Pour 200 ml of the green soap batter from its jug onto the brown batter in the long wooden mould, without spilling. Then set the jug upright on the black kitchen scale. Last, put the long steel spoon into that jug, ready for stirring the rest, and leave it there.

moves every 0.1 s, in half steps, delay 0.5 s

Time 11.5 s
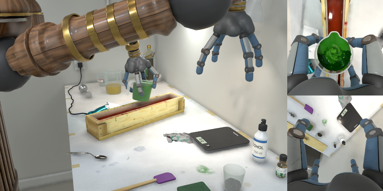C518 R572545468502600509597496522195t500390679i609500679m500609679r391500679e523493370 L498595580518597514598484486099t500555678i559499678m500436678r440500679e395548621

L500492497495500506500
L500494497496500505500
L498494499
L498494499497500503500
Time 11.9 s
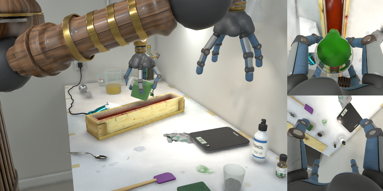C518 R572545468502600509597496522195t500390679i609500679m500609679r391500679e522493370 L498594579502600502599498487099t500555678i559499678m500436678r440500679e401538622

L500494497496500505500
L500494497498500506500e518490497
L500494497498500506500e514480499
L498494499497500503500e511476499
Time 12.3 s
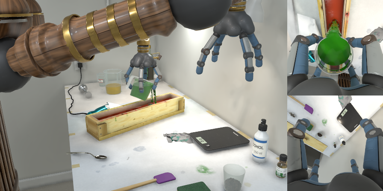C518 R572545468502600509597496522195t500390679i609500679m500609679r391500679e522493370 L498594579497600497599503487099t500555678i559499678m500436678r440500679e404536621

L497496497497500503500e511476499
L498494499497500503500e511478499
L500494497496500505500e515490497
L500494497496500505500e513498497
